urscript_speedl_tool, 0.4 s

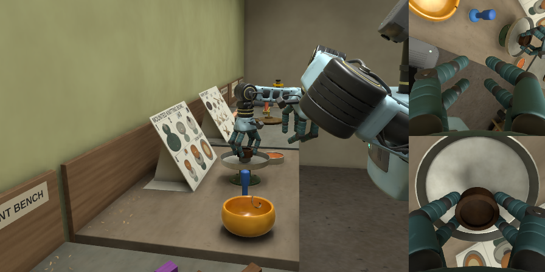R 143 367 1265, 0 100 0, -82 0 -57, 43, tips 20 -29 130, 19 31 131, -19 30 131, -19 -29 131. L 236 219 917, -16 85 50, -25 -53 81, 22, tips 18 19 131, 19 -19 132, -19 -19 131, -19 19 131. Camera 482, -1 23 97, 100 2 0

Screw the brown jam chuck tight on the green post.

speedl(in_tool([0.000, 0.001, -0.001, 0.02, 0.01, -1.62]), a=5) # right
rq_move(113) # right
set_thumb([-0.002, -0.027, 0.003]) # right
set_index([0.000, 0.022, 0.000]) # right
set_middle([0.000, 0.025, 0.000]) # right
set_ring([0.000, -0.025, 0.001]) # right
speedl(in_tool([0.000, -0.001, 0.000, 0.00, 0.00, 0.00]), a=5) # left
rq_move(206) # left
set_thumb([0.000, 0.000, 0.000]) # left
set_index([0.000, 0.000, 0.000]) # left
set_middle([0.000, 0.000, 0.000]) # left
set_ring([0.000, 0.000, 0.000]) # left
